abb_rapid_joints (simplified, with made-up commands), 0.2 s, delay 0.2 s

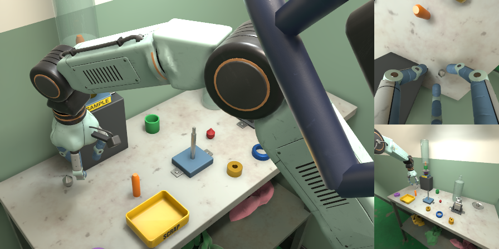R joints -11 27 76 -11 61 -59, 570 78 94, 11 -11 -99, 27 96 -7, 43, tips 0 -30 147, 26 15 147, -26 15 147. Torso joints 183. Base. Camera 31 428 705, 46 -62 -64, -79 -61 3
MoveAbsJ [-11.0,27.4,76.4,-10.5,61.2,-59.0], v10, fine, tool0;
g_MoveTo 43.4;
Set_thumb [0.0,-29.6,146.8];
Set_index [25.9,14.8,146.6];
Set_middle [-25.8,14.8,146.5];
Set_torso [183.1];
Set_base [0.0,0.0,0.0];

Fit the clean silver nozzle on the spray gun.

MoveAbsJ [-11.7,37.5,63.2,-11.5,65.9,-43.2], v300, fine, tool0;
g_MoveTo 43.6;
Set_thumb [0.0,-29.7,146.8];
Set_index [25.9,14.9,146.6];
Set_middle [-25.9,15.4,146.4];
Set_base [-0.1,-0.2,0.0];
